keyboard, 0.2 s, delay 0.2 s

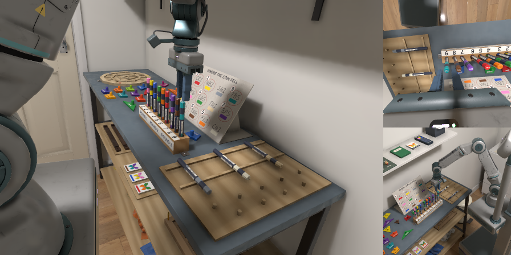R -9 214 656, 0 100 0, -50 0 86, 21. Base. Camera 391, 3 43 90, 100 -7 0

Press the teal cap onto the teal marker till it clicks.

-
